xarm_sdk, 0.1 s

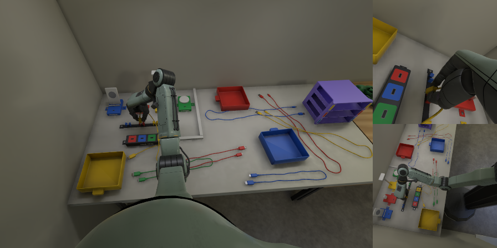R 688 31 80, -5 8 -100, 47 88 4, 1, tips 18 42 149, 21 69 151, 8 54 76, -14 52 68. Base. Head -17 51. Camera 102 -22 720, 60 -18 -78, -29 -96 0
arm.set_servo_cartesian([688.3, 31.2, 79.6, 177.5, -4.5, 152.1])
arm.set_gripper_position(5)
arm.move_thumb(18.4, 41.9, 148.9)
arm.move_index(21.4, 69.4, 150.8)
arm.move_middle(8.3, 54.1, 75.6)
arm.move_ring(-13.5, 52.0, 67.7)
base.move(0.0, 0.0, 0.0)
head.move(-17.1, 51.5)

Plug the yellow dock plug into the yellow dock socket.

arm.set_servo_cartesian([724.8, -4.8, 78.9, 176.6, 2.9, 156.0])
arm.set_gripper_position(3)
arm.move_thumb(20.9, 58.4, 143.9)
arm.move_index(24.4, 51.4, 144.8)
arm.move_ring(-13.5, 51.7, 67.7)
base.move(0.2, 0.0, 0.0)
head.move(-16.9, 51.5)
